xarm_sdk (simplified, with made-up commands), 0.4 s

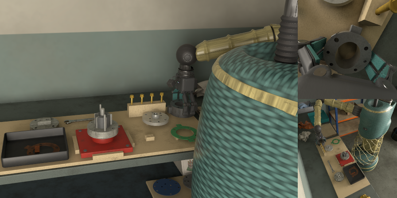R 632 -411 31, 0 0 -100, 89 -46 0, 112. Base. Camera -247 658 642, 66 -65 -38, -69 -72 3
arm.set_servo_cartesian([631.7, -410.7, 30.7, 179.8, -0.1, 62.8])
arm.set_gripper_position(848)
base.move(0.0, 0.0, 0.0)

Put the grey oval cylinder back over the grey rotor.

arm.set_servo_cartesian([631.3, -410.9, 30.7, 179.8, -0.2, 62.8])
arm.set_gripper_position(544)
base.move(0.1, 0.0, 0.0)
